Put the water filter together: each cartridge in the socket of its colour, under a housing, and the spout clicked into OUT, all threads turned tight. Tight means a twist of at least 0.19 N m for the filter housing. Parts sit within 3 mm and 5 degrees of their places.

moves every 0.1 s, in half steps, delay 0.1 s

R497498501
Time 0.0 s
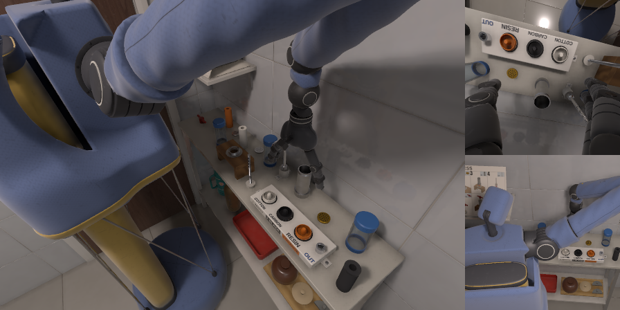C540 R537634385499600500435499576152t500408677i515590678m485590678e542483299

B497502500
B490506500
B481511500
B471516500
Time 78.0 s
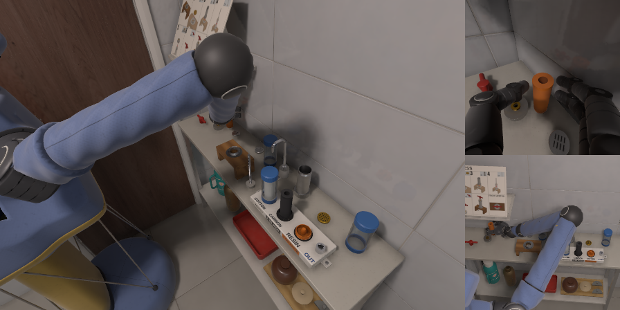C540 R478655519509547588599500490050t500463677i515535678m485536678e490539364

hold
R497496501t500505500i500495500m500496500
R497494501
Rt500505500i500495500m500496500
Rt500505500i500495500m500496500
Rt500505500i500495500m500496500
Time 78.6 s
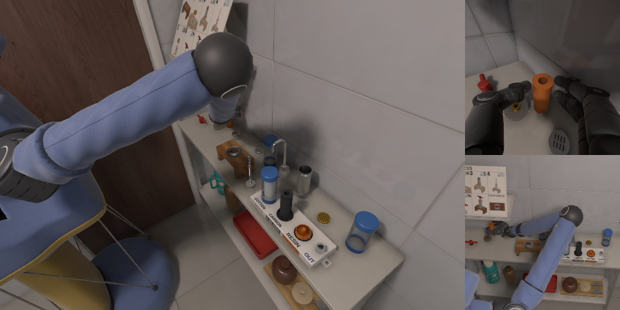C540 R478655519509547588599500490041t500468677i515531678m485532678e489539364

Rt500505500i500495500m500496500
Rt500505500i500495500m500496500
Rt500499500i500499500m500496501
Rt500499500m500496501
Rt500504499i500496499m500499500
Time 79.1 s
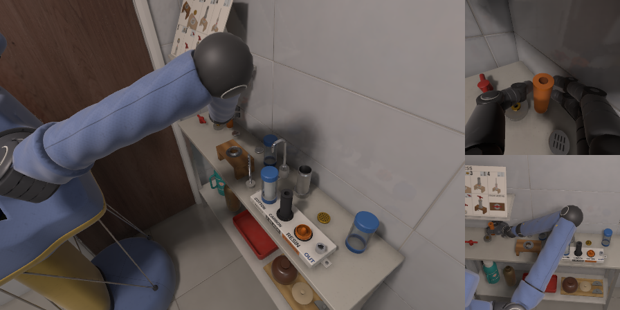C540 R478655519509547588599500490033t500472677i515527679m485527678e489539364

Rt500511497i500492498m500496498
R498496499t500517495i500488497m500493497
R498488495t500517494i500487496m500490496
R500476487
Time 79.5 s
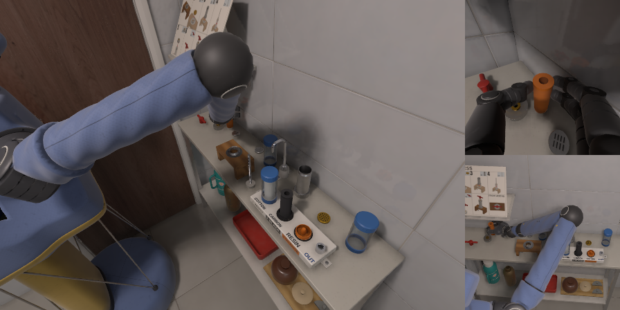C540 R478655519509547588599500490031t500473677i515526678m485526678e489539364

R509462462t500515495i500486496
R518452434498502499500m500490497
R524444410497502501500
R527446396497502501500e483482368
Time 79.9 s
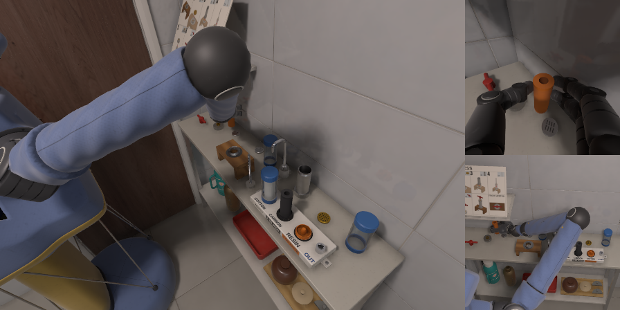C540 R481646508510548587599500489030t500473676i515526678m485526678e488534353

R531450389497502501500e480494357
R533456386496504500500e473498358
R533454388496504500500
R532454390497504501500
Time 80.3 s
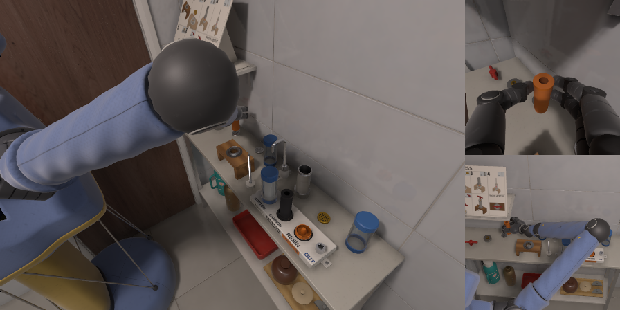C540 R488636483512549586599500486030t500473676i515526678m485526678e482531323

R529452400497504501500
R527454408496504500500
R526454419496506500500
R523452428497506501500
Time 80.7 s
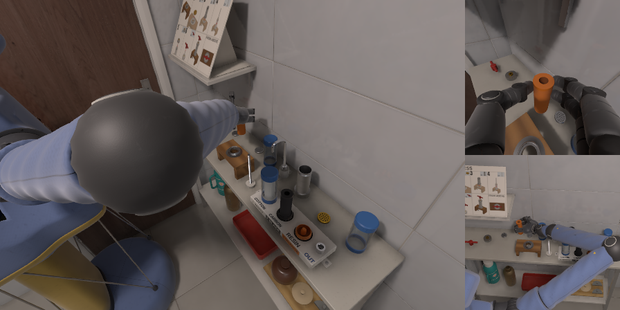C540 R495627462514550585599500483030t500473676i515526678m485526678e472533295

R523452433497506501500
R523450437496508500500e463540418
R521448441496508500500e466546425
R522446443496508500500e466538436
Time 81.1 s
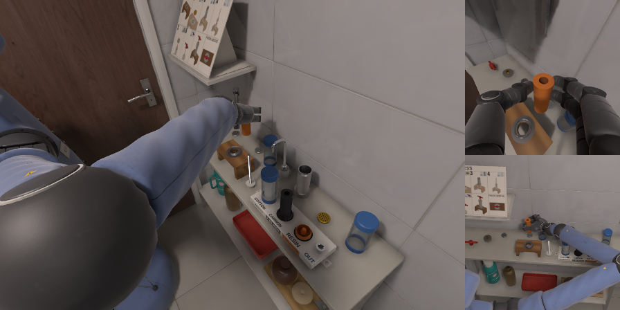C540 R500617447519552583598500478030t500473676i515526678m485526678e463539275

R522446446496510500500
R522452446495512502500
R523458444496512503500
R523462444496512500500
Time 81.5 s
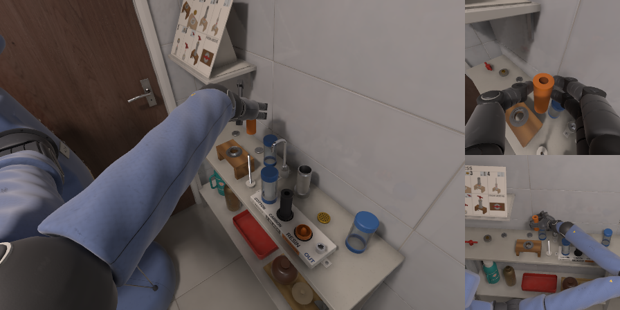C540 R505607435524554581596500472030t500473676i515526678m485526678e456545263

R523468444496512500500
R522476446496512500500e476532464
R522482448496510500500e466498470
R522484448496510500500e452454476
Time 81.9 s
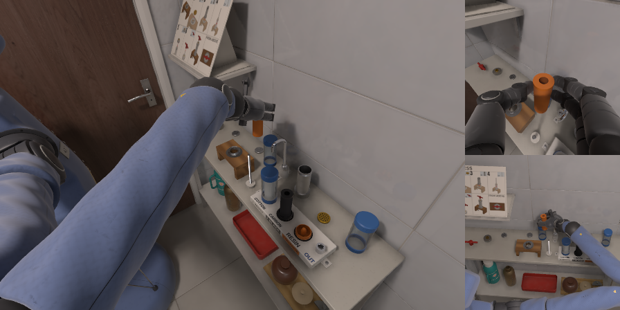C540 R511602423530556578593500464030t500473676i515526678m485526678e450552254

R524484440495512502500e435418481
R528488428496516503500e428418481
R533492418495518502500e435448474
R538500405495518502500e440472472
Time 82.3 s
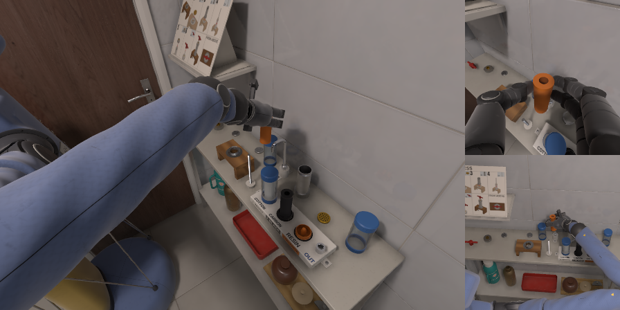C540 R517600409536558573589500455030t500473676i515526678m485526678e437538250

R544508394494520503500e438476471
R547512389494522503500e441478475
R544518390495524502500e446480478
R541526390496524500500
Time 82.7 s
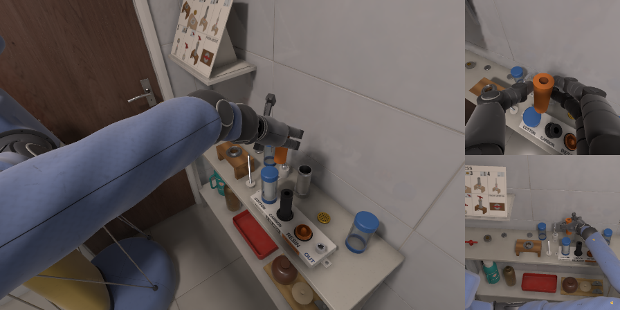C540 R527603385545562564582500442030t500473676i515526678m485526678e424532245

R540534392497522501500
R536550397500522500500
R529566404503522495500
R516588420506520489500
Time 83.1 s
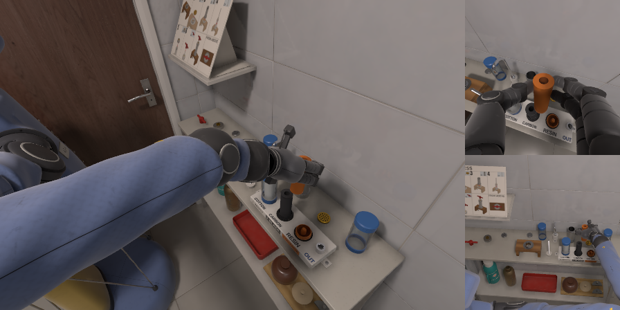C540 R536613362555562556571500430030t500473676i515526678m485526678e413530240

R505604441510516485500
R499602461512512486500
R496584473508508489500
R496550486
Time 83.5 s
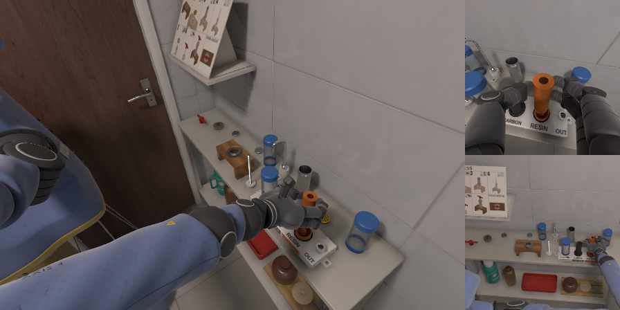C540 R538634350566552554563500423030t500473676i515526678m485526678e410538235

R495516497501502498500
hold
hold
hold
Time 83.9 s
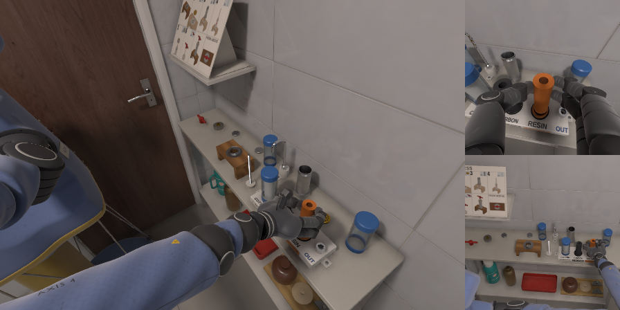C540 R538638349568550554562500422030t500473676i515526678m485526678e411541234

hold
R497508501503500495500
R497520501507500492500
R497526501
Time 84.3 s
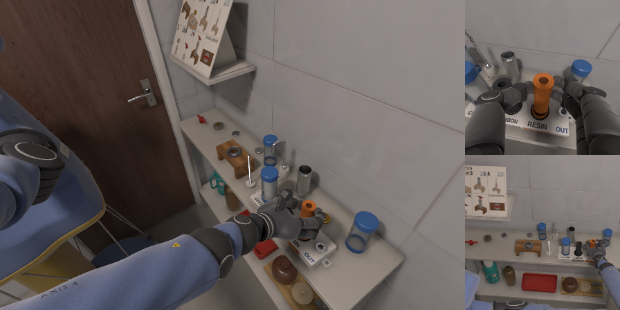C540 R538640349569548554562500422030t500473676i515526678m485526678e412542234

R497526501
R496524503
R497522501
R498510499
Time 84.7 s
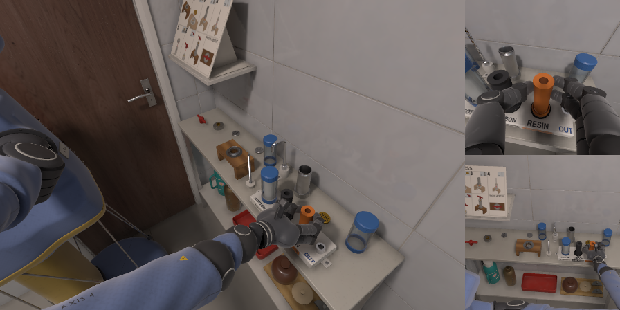C540 R538646349569547555562500422030t500473676i515526678m485526677e414545233

hold
hold
R497498501
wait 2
Rt500507498i500493498m500495499
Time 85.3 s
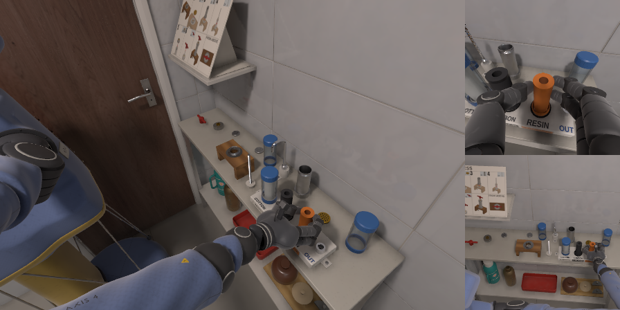C540 R537647349569547555562500422030t500473676i515526678m485526677e415546234

R497496501t500499500i500499500m500499500
Rt500498500i500502500m500502500
Rt500498500i500503500m500503500
R499496502t500497500i500504500m500504500
Rt500495500i500505500m500505500
Rm500503500
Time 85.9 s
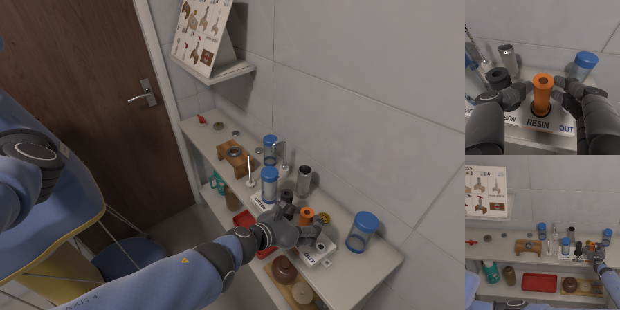C540 R538647349569547555562500422036t500470677i515529679m485529678e415546234

hold
hold
R496494500
hold
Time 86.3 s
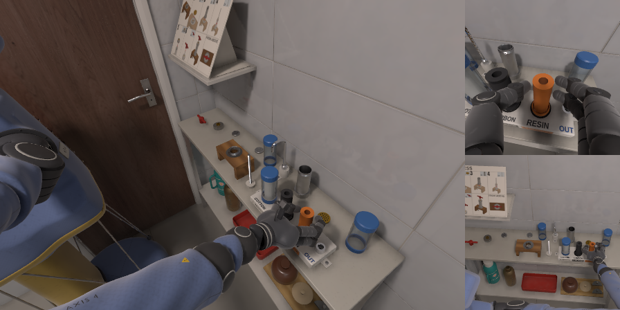C540 R538647349569547555562500422044t500466677i515533679m485532678e415546234

hold
hold
R494460494t500492500i500508500m500509501
R496426486496502503500t500487500i500513500m500514501
R527422476488506514500i500512499m500513500
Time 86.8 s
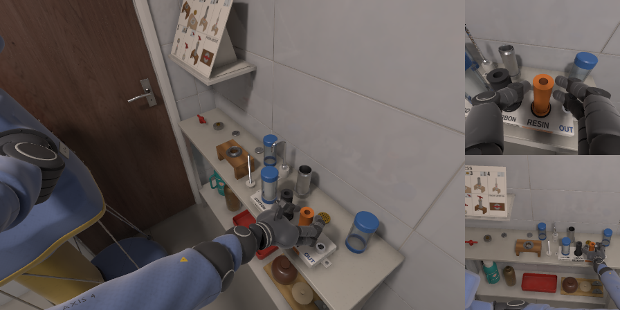C540 R537644348569547555562500422046t500465677i515534679m485533678e413544233

R566442467481510526500e522472523
R595460456479512530500
R602472451481512526500i500501500
R593494464485510519500
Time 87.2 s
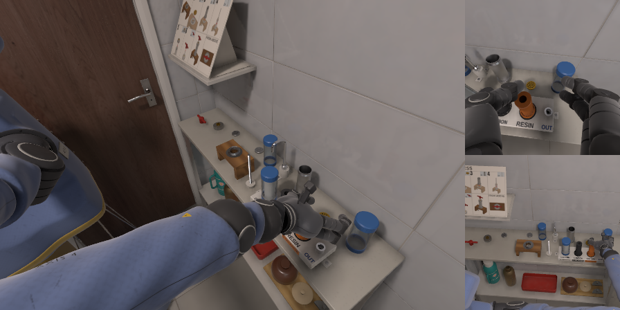C540 R546633342565560547558500419069t500453677i515545678m485545678e415537238

R576512482492506511500
R542512493495504504500
R512502500
hold
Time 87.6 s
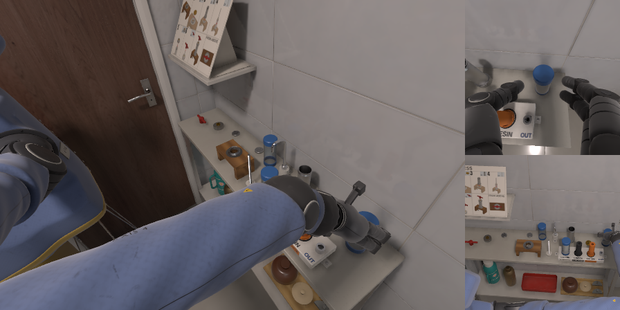C540 R566634335558572537553501415070t500453677i515546678m485546678e427540243

hold
hold
hold
hold
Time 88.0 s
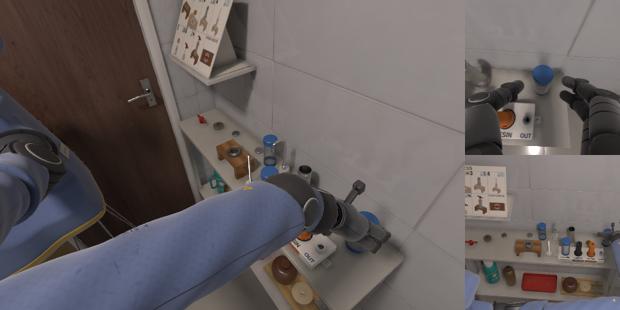C540 R566634335559572537553500415070t500453677i515546678m485546678e428540243

R497498501
hold
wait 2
R515516510
R531536522
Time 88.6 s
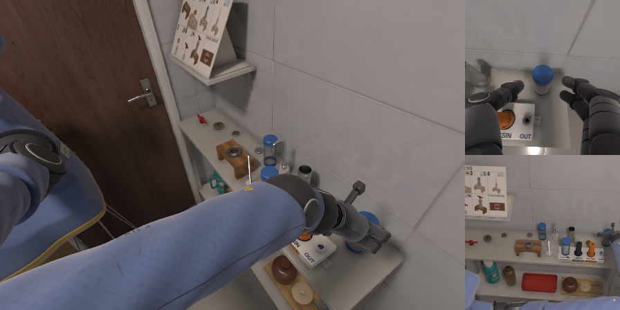C540 R566634335559572537553500415070t500453677i515546678m485546678e428540243

R538550526
R537546525
R528534520
R518520517
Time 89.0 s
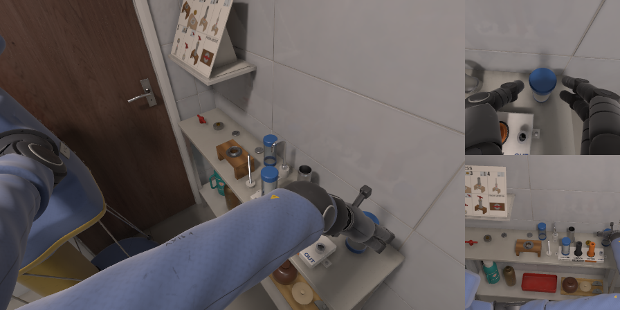C540 R574644340559572537553500415070t500453677i515546678m485546678e438550246

R508508507
hold
R497496501
hold
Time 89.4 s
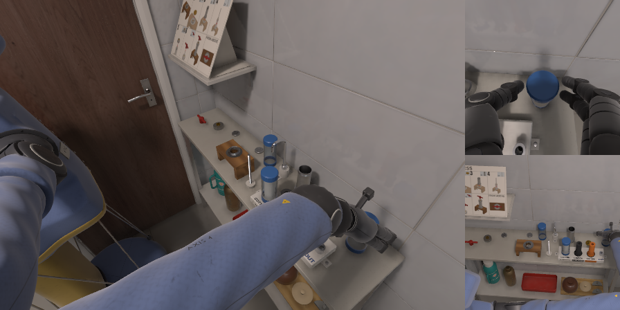C540 R577648341559572537553500415070t500453677i515546678m485546678e441554246

hold
hold
R496494500
R496492500
hold
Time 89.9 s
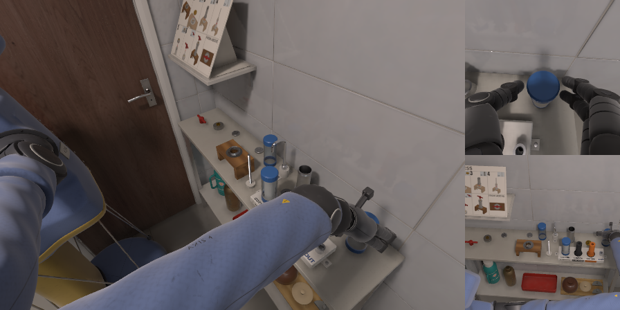C540 R577648342559572537553500415070t500453677i515546678m485546678e441554247

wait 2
Rt500505500i500495500m500495500
R497494501
Rt500505500i500495500m500495500
Rt500505500i500495500m500495500
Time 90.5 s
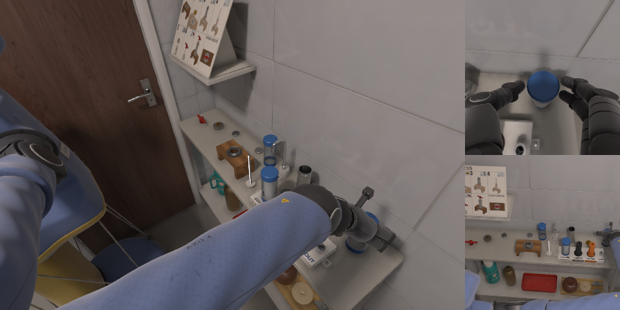C540 R577647342559572537553500415067t500455677i515544678m485544678e441554246

Rt500505500i500495500m500495500
Rt500505500i500495500m500495500
Rt500505500i500495500m500495500
Rt500501500i500495500m500499500
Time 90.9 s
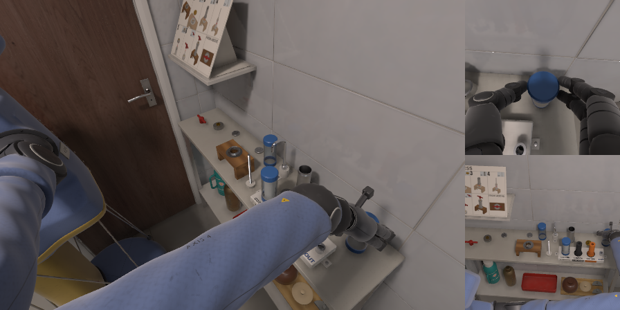C540 R577647342559572537553500415054t500461677i515538678m485538678e441554246

Rt500506498i500496499m500496499
Rt500511497i500493498m500492498
Rt500517495i500489497m500489497
R498494499m500489498
R496484500i500489498m500488498
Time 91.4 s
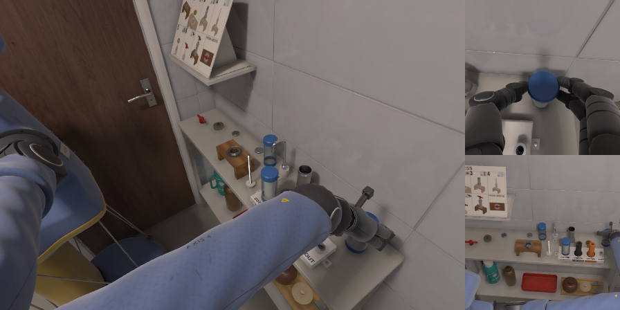C540 R577647342559572537553500415050t500463676i515536678m485536678e441554246

R491470500500498500500t500515497e494500494
R474444497500494500500
R457420495500490500500
R439400494500484500500
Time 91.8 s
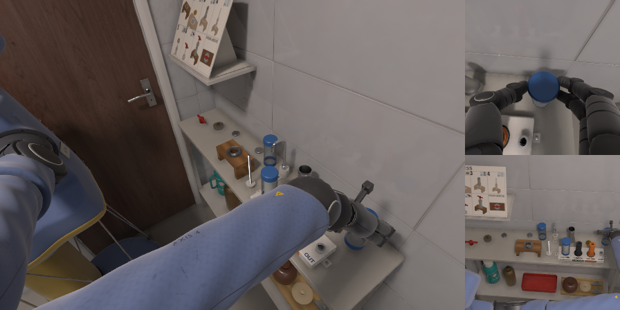C540 R573639341558572538555500417050t500464676i515536678m485536678e438551245

R427394497499478502500
R426392498499474502500
R429392505499470502500e441456486
R421408519499462502500e451468489
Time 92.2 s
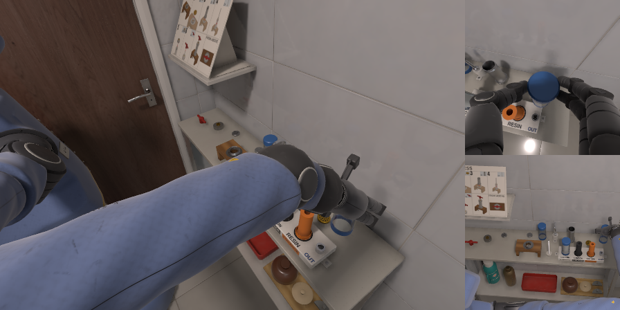C540 R558617341551572547568499427050t500464676i515536678m485536678e424535243

R415430531501456503500e459468496
R427470529501460503500e471444516
R444504524500466500500e482412545
R462516516500474500500e494420549
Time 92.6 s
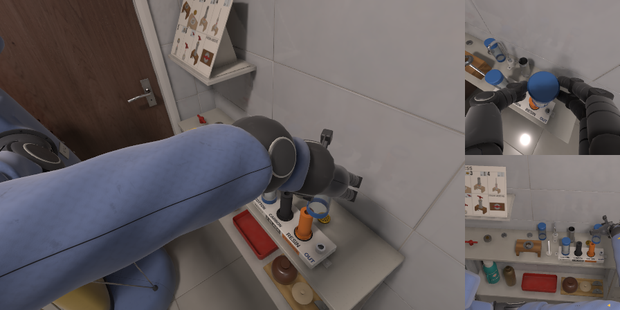C540 R543606347535573559586499449050t500464676i515536678m485536678e414525243

R480508507e502464526
hold
hold
hold
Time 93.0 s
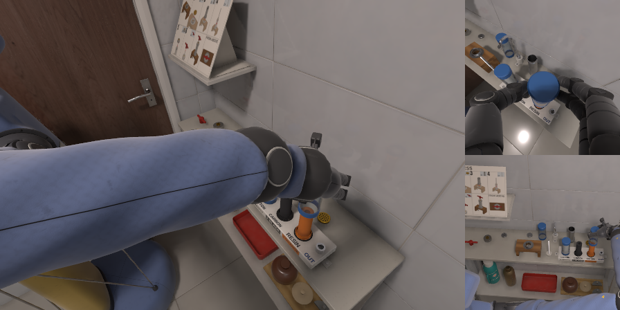C540 R539609348530573561590500456050t500464676i515536678m485536678e412513250

R496508503e510498507
R495526504499498497500e516492516
R496546503e523492520
R497560501e530494521
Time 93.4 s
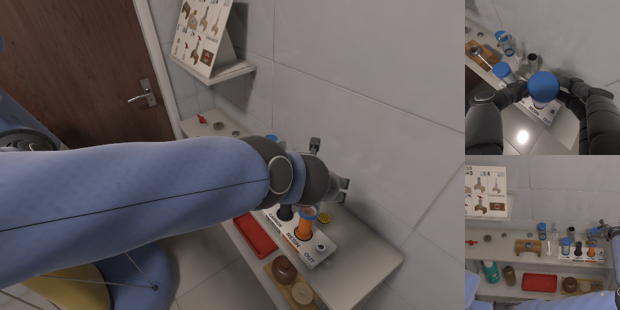C540 R539613349530573561590499457050t500464676i515536678m485536678e413512252

R496570500e537498525
R496570500e540500526
R496564500e540500526
R496554500e539502524
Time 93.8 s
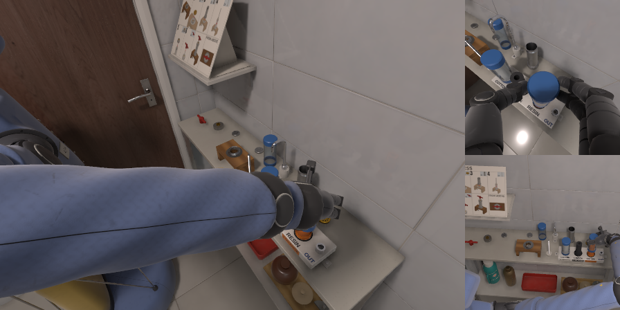C540 R539627349530573562590499457050t500464676i515536678m485536678e420509257

R498530499e527506513
R496508498500500500500
hold
hold
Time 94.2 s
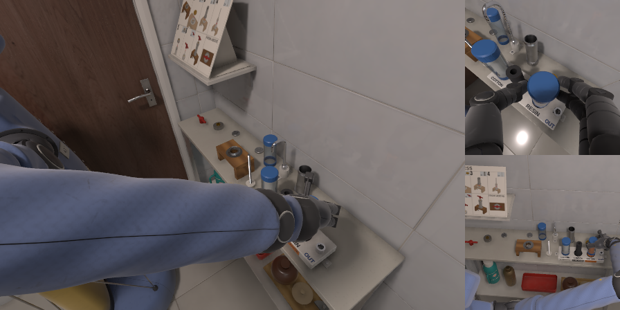C540 R539635349530573562590499457050t500464676i515536678m485536678e424509261

R497498501
R499504502
R497506501e513508505
R497508501e514504508
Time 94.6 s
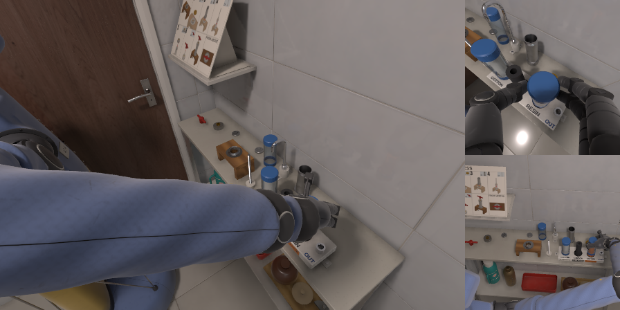C540 R539636349530573562590499457050t500464676i515536678m485536678e425509261

R497506501
R497502501500502500500
R497500501500514500500
R497500501500530500500
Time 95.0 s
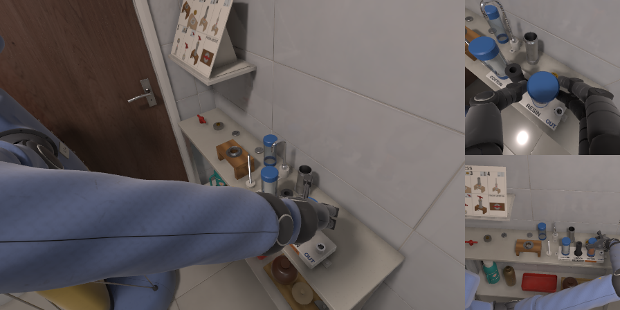C540 R538637349531573561589499455050t500463676i515536678m485536678e426509262

R495498502498542499500
R494498503498550499500
R494498506501554498500
R494498506501554498500e507480524
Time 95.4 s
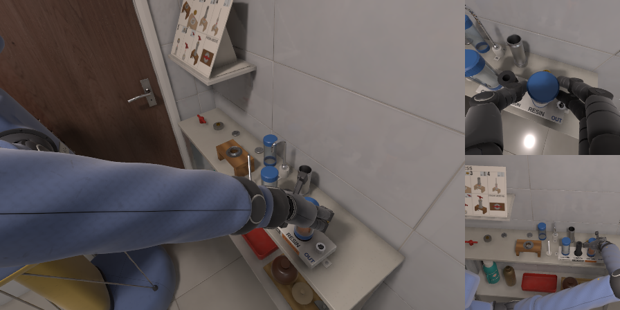C540 R538637349549573548571499429050t500463677i515536678m485536678e422505262

R495496504498554499500e517476539
R496496507498554499500
R496496507501554498500
R498496508500554500500e549486556
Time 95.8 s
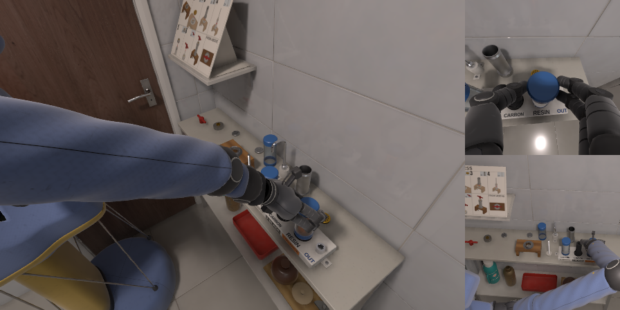C540 R538637349562573528542499409050t500463677i515536678m485536678e424500270

R498496508498552499500e558510541
R499496506498546499500e561526526
R498496504500528500500e542522516
R499496502500512500500
